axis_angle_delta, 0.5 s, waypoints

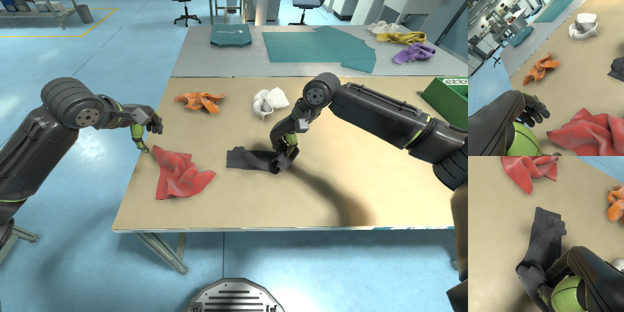R 499 -164 867, -17 -31 -94, 44 82 -35, 0, tips 18 48 121, 16 62 126, 3 55 124, -13 52 122, -27 54 109. L 483 228 948, 4 0 -100, -97 22 -4, 54, tips 15 -12 124, 21 -81 125, 4 -81 125, -13 -82 122, -28 -84 109. Base. Head 0 50. Camera 100 0 1333, 64 0 -77, 0 -100 0

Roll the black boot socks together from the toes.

right position: 0.9 2.1 -0.3; rotation: -0.67 0.25 0.70 16.6; thumb: 0.2 2.5 -1.5; index: 0.4 -2.5 -1.0; middle: 0.1 -0.7 -0.4; ring: 0.0 0.0 0.0; little: 0.0 0.1 0.0
left position: 0.0 0.0 0.0; rotation: -0.71 0.69 -0.11 0.1; gripper: 5.5; thumb: 0.1 0.0 0.0; index: 0.0 0.0 0.0; middle: 0.0 0.0 0.0; ring: 0.0 0.0 0.0; little: 0.0 0.0 0.0
base: 0.0 0.0 0.0
